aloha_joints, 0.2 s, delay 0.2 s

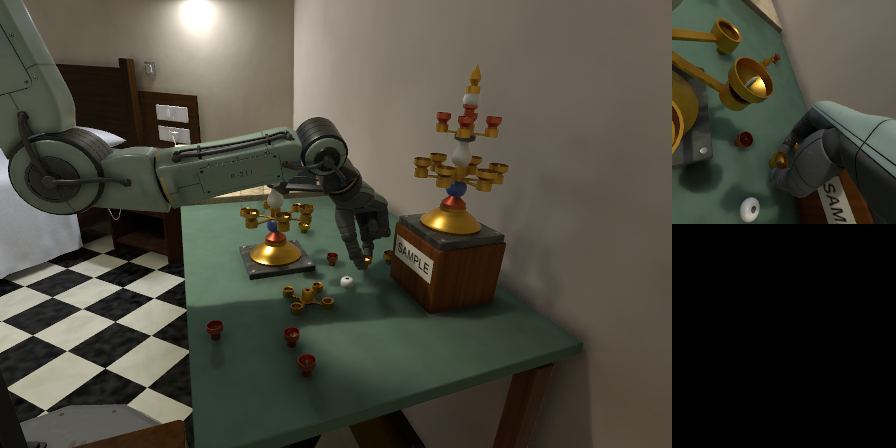R joints -11 10 92 20 -67 -55, 617 169 36, 22 -13 -97, 51 86 0, 13, tips 20 33 148, 21 77 150, 8 53 84, -13 48 74. Torso joints 584. Base. Camera 493 -496 366, 9 93 -37, 100 -8 5
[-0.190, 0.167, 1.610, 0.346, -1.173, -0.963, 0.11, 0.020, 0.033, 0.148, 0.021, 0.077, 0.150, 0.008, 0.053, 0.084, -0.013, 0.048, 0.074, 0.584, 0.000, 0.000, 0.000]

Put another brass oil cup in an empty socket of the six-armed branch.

[-0.260, 0.103, 1.869, 0.210, -1.293, -0.661, 0.00, 0.020, 0.042, 0.146, 0.022, 0.066, 0.148, 0.008, 0.053, 0.078, -0.013, 0.049, 0.070, 0.584, 0.000, 0.000, 0.000]
